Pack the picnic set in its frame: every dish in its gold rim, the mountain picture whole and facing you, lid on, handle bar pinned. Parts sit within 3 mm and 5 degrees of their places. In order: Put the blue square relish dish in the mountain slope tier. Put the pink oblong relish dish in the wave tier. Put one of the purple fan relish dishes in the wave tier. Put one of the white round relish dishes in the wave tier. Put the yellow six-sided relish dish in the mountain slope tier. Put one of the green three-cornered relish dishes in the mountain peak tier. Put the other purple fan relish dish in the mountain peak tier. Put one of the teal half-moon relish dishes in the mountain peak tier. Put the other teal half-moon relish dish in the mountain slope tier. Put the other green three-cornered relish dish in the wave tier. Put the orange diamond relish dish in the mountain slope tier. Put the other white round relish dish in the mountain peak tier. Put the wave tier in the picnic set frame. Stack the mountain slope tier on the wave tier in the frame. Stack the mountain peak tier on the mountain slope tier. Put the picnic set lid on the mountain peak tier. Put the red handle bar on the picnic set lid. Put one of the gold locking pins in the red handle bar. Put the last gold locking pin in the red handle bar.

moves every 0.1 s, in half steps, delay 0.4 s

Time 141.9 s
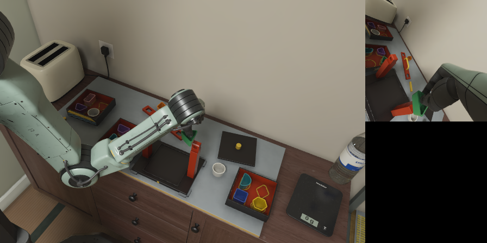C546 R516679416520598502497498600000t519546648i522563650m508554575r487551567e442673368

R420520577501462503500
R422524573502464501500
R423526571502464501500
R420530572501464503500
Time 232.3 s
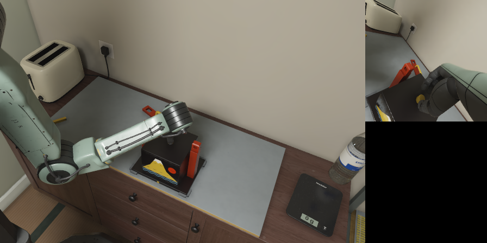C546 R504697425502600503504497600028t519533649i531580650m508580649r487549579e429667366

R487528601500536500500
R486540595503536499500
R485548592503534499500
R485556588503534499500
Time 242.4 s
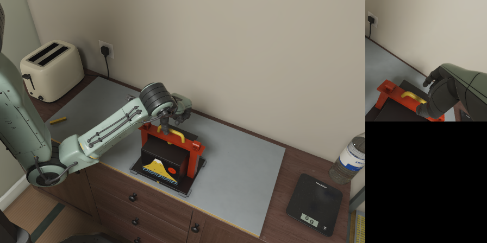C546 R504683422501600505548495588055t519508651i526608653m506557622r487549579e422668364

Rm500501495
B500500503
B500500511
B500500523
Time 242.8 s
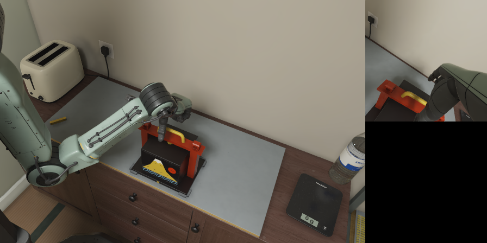C546 R504683422501600505548495588082t519487647i520625648m508551593r487549579e422668364

R499500502 B500500535
B500500545
R497500501 B500500553
R497500501 B500500557
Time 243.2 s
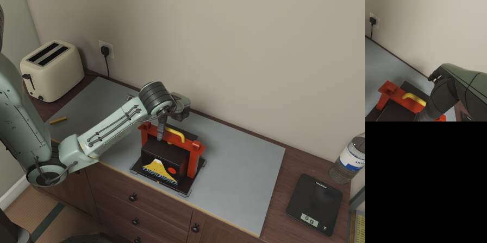C546 R502683424501600505546495589083t519487647i520625648m508552590r487549579e422668364

B500500560
B500500560
B500500558
B500500552
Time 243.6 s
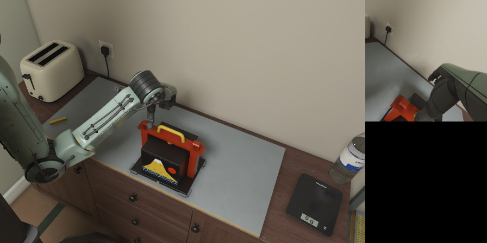C546 R487683439500600505531495595083t519487647i520625648m508552590r487549579e418668366

B500500544
B500500535
B500500524
B500500512
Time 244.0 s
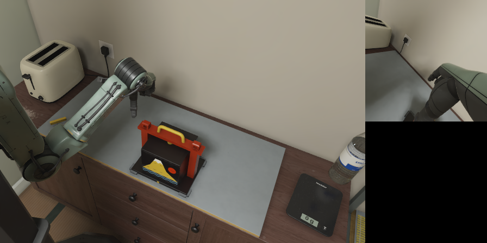C546 R469683451500600505514495599083t519487647i520625648m508552590r487549579e414668368

R503498499
hold
hold
hold
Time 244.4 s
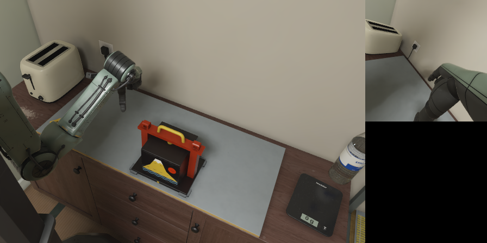C546 R461683456499600505506495600083t519487647i520625648m508552590r487549579e412668369

hold
R492504502t500504501i499498500
R485508503t500507501i499495501
R475516507500498500500t500510501i499492501
R465524510500496500500t500511501i500490501
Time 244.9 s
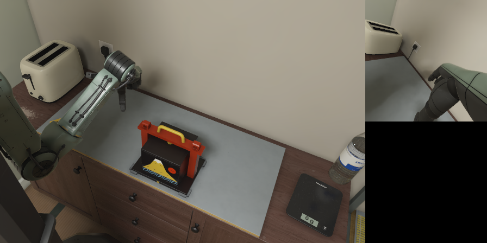C546 R461683456499600505506495600083t519487647i520625648m508552590r487549579e412668369

R454530513500494500500i500489501
R450532515502492501500t500506500i500490500
R448534515501490503500i500490500
R448534515501490503500t500502498i500490496
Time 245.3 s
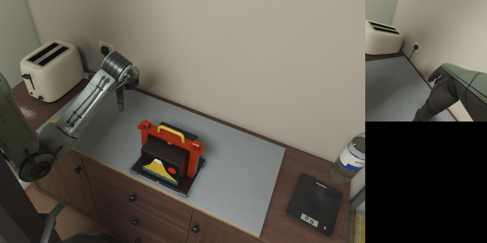C546 R457686457499600505505495600071t519495648i519618649m508552590r487549579e409668366

R448534515501490503500t500505499i500489490
R448534515501490503500t500508500i502490485
R450532515501490503500t501508496i503491485
R448534515501490503500t501510489i503492491
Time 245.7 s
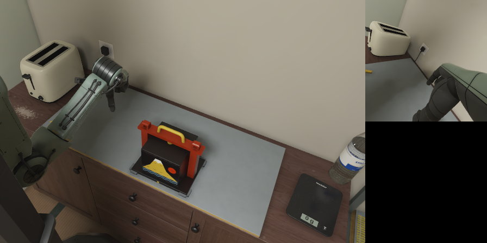C546 R447692460498600505499495600057t519503649i519606650m508552590r487549579e406668363

R448534515502488501500t502511482i502491496
R450534515502488501500t501510484i501490499
R450532515501490503500t501509491i500495500
R448532515501490503500t500509497i500495500
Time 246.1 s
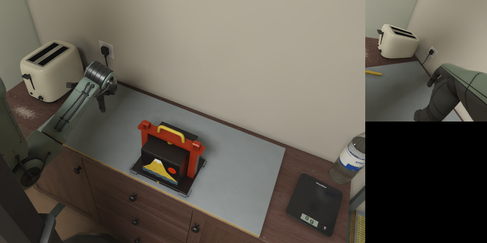C546 R435700464496600504491496599039t520512647i522590632m508552590r487549579e404668359

R448532515501490503500t500509499
R448534515501490503500
R450534515501490503500t501502500
R450534515501490503500t501501500
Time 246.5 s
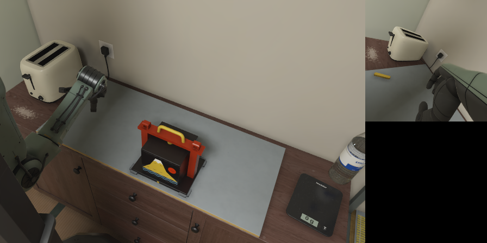C546 R423708467495600504483495598021t522525629i523580631m508552590r487549579e404668358

R450534515501490503500t500502500
R450534515501488503500t500500499i500498499
R450532515501488503500t500503498i501496498m500500497r500500498
R448534515501490503500t500501500i500501500m499500500r500500501
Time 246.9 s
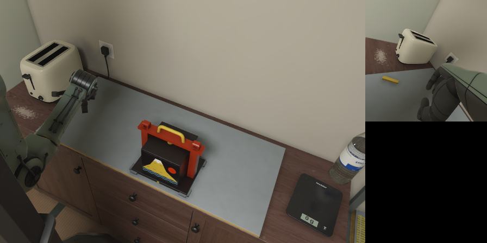C546 R412715470493600503475495597013t522533629i523578631m508552590r487549579e405668358

R449536513501490503500i500502501m500500501r500500501
R451536514501490503500
R453536515502490501500
R456540512502492501500
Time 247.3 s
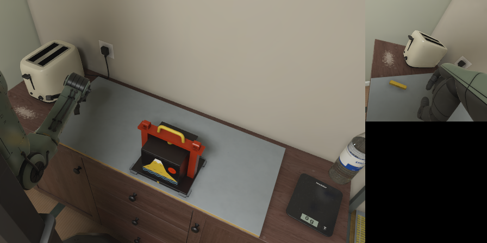C546 R400723474492600502467495594010t522535628i524575629m508552588r487549578e406668361

R465542510501494503500
R475540507499494502500
R489532503
R497524501
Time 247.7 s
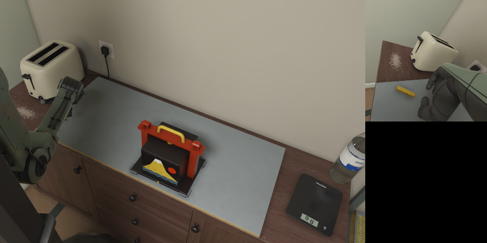C546 R389731477491600502460495591011t522535629i524578631m508552590r487549580e406668365

R500512500
hold
hold
R500514500502500501500
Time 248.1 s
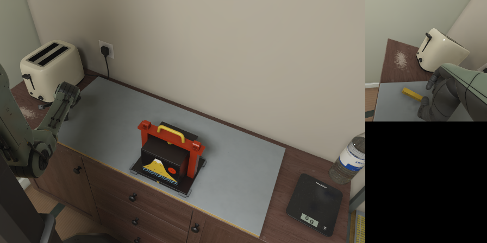C546 R385739478490600501457495590011t522535629i524578631m508552590r487549580e406668368

R499526497
R499528497502500501500
R500522500
R500512500
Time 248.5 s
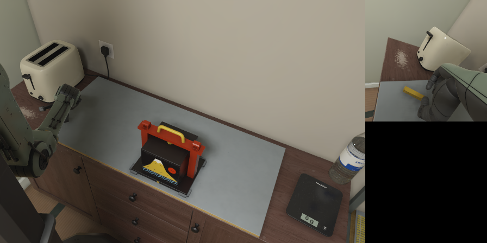C546 R385741478490599501457494590011t522535629i524578631m508552590r487549580e406668368

R500504500
hold
hold
Rt500502500i500498500
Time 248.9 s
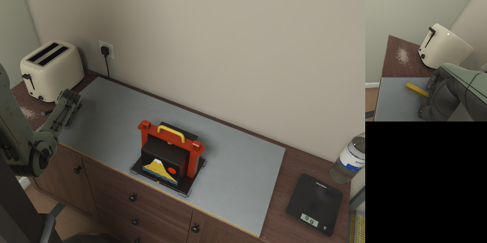C546 R385746478489599502457493590011t522535629i524578631m508552590r487549580e406668369

Rt500505500i500495500
hold
Ri501495500
Ri501495500
Rt500501500i501495500
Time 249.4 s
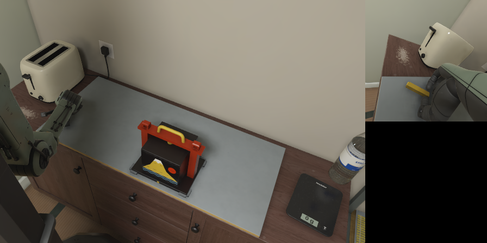C546 R385746478489599502457493590008t522537629i524576631m508552590r487549580e406668369

Rt500501500i500495500
Rt500499500i500499500
Rt500501499i500498499m500500499r500500499
Rt501505497i501496497m500500496r500500496
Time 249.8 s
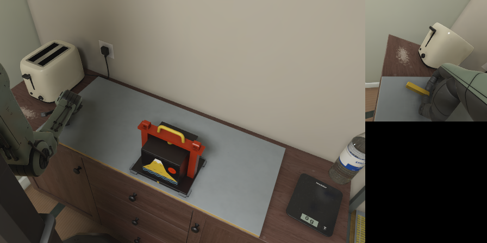C546 R385746478489599502457493590001t522540629i525570631m508552590r487549580e406668369

R500498500t501507497i501494496
R500486500m500500496r500500496
R500474500t500507498i501493497m500500496r500500497
R504468500500506500500m500500496r500500497
R508472498500510500500m500500496r500501497
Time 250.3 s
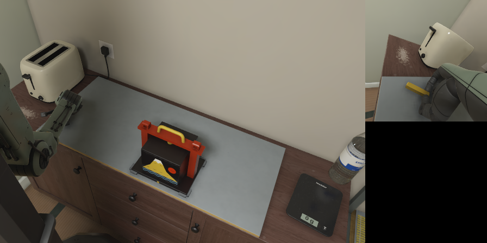C546 R385746478489599502457493590000t522541628i525568630m508552587r487549577e406668369

R505484498500508500500m500500496r500501497
R503496499
Rm500500496r500501497
hold
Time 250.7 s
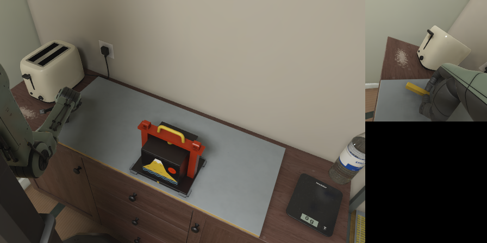C546 R386741478489599503460493591000t522541628i525568631m508552582r487549573e406668366

hold
Rm500502499r500501498
R500498500
Re499510497
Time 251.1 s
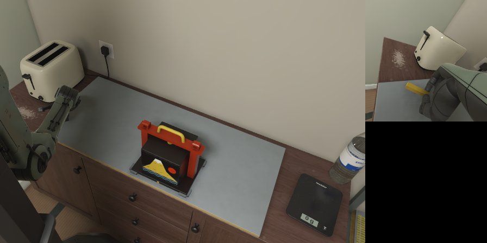C546 R386740478490599503462493592000t522541628i525568631m508553578r486550570e406668366

Re500522496
Re500530496
Re500528496
R500500500e499524497
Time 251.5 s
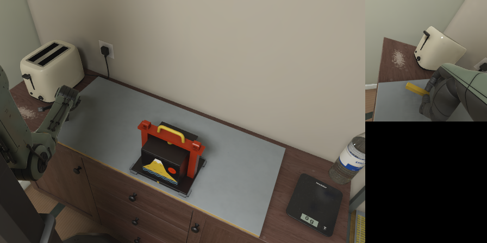C546 R386739478490599503462493592000t522541628i524568631m508554576r486551567e406668366

Re501516498
hold
hold
R505492498500508500500
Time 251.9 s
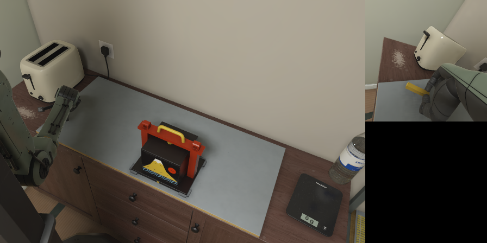C546 R386740477490599503462493592001t522541628i525568631m508554576r486551567e406675364

R514484496500516500500
R523478492500526500500
R528476491498534499500
R532474493499538497500
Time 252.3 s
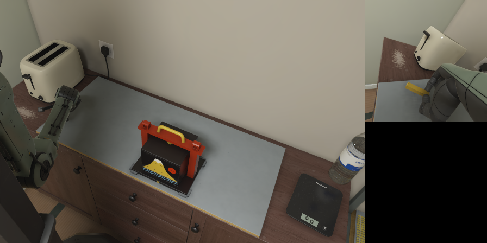C546 R387739477490599503464493593001t522541628i524568631m508554576r486551567e406676364

R533476491501538498500
R533478491500538500500
R531480490498538499500
R533478491499538497500
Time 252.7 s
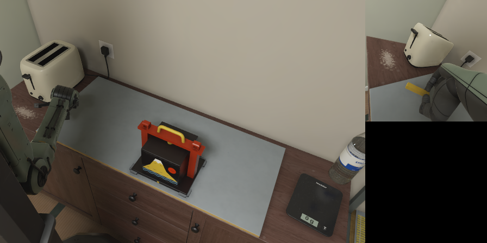C546 R392734476491599505487494599001t522541628i524568631m508554576r486551567e406676358

R534478489499538497500
R533480486498538499500
R533480486498538499500
R536480486498538499500
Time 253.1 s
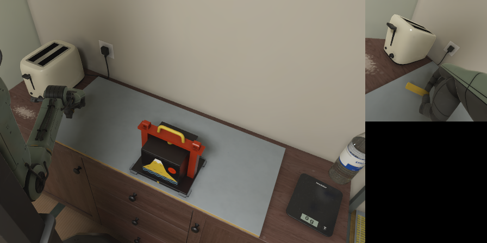C546 R400729474493599507516494598001t522541628i524568631m508554576r486551567e407675353

R537480484498538499500
R536478481499538497500
R537478479499538497500
R540480479498538499500
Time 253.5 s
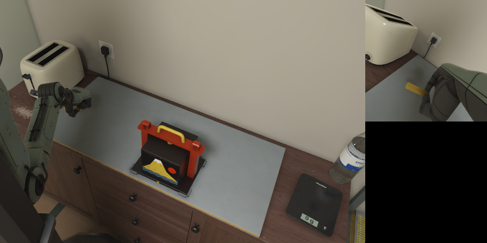C546 R408724471495600508544495590001t522541628i524568631m508554576r486551567e407675351

R541480477498538499500
R541478472498538499500
R543478469498538499500
R545478468498538499500
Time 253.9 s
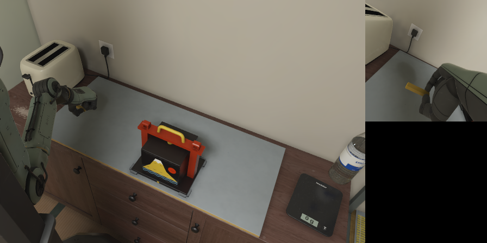C546 R416719466498600509568494573001t522541628i524568631m508554576r486551567e407675351

R546478466498538499500
R546476464498538499500
R547478462497538501500
R548476460497538501500
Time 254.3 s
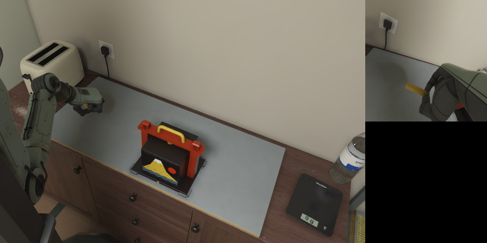C546 R426714460501600510586494551001t522541628i524568631m508554576r486551567e407675351

R550476457498538499500
R552476453498538499500
R552478451498538499500
R552478449498538499500
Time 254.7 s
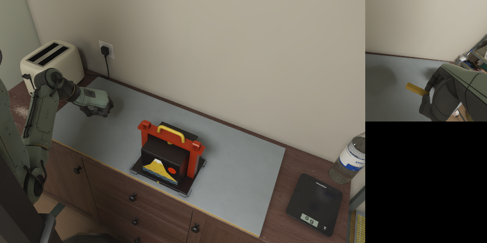C546 R436709451503600509597495524001t522541628i524568631m508554576r486551567e406675352

R554478445498538499500
R554476441498538499500
R553478434498538499500
R556480421498536499500
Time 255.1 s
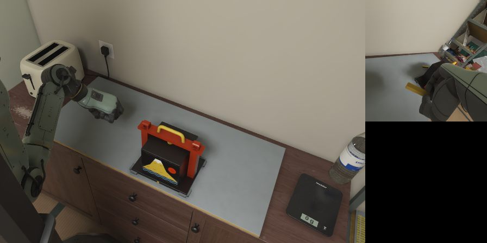C546 R448703441506599508600495495001t522541628i524568631m508554576r486551567e405675352

R555484414498534499500
R552490412498530499500
R549498422498524499500
R540510461498514499500
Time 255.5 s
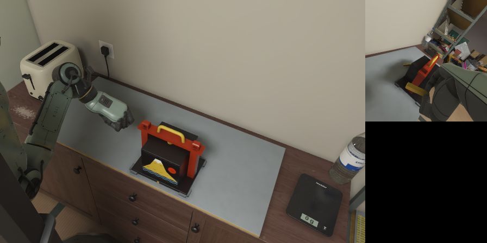C546 R460698426508599507594494467001t522541628i524568631m508554576r486551567e403675351

R529520498498506499500
R515516511
hold
R500500500
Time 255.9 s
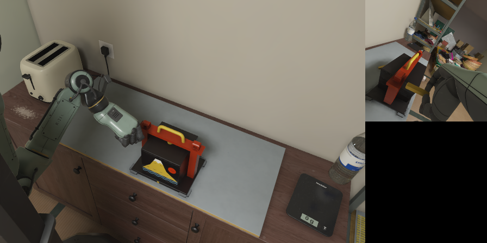C546 R470698411509599505587495450001t522541628i524568631m508554576r486551567e399675349

hold
R500500500499502497500
R502502505498504495500
R503502511499504490500
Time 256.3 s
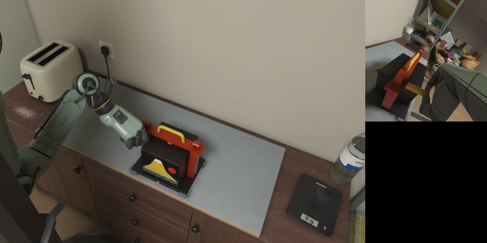C546 R472700412510599505586494450001t522541628i524568631m508554576r486551567e399675350

R507502516499504490500
R508502518498504495500
R511500522499502497500
R512500523
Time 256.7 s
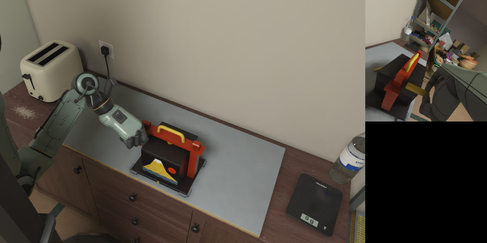C546 R473700413514599504585490448001t522541628i524568631m508554576r486551567e400675351

R512500523
R511500522
R511498522
R511498522
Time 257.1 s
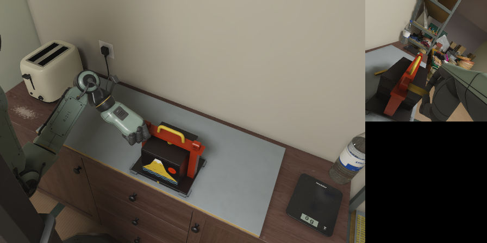C546 R475700418517598503583487447001t522541628i524568631m508554576r486551567e403675355

R509500521
R508500518
R506500510
hold
